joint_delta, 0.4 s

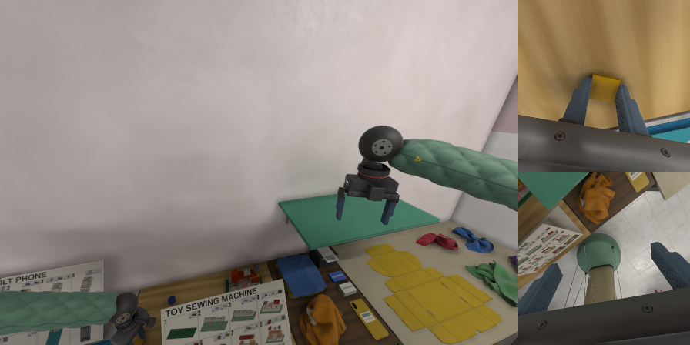R joints 94 52 -74 124 -77 105 -107, 610 -197 581, 0 0 -100, 0 -100 0, 110. L joints 70 82 -119 114 62 -49 -52, 461 552 14, 0 0 -100, -100 10 0, 31. Torso joints 854. Base. Camera 153 19 873, 92 16 -35, 17 -99 0

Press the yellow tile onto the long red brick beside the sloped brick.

L500498502501501497504487 B500500500
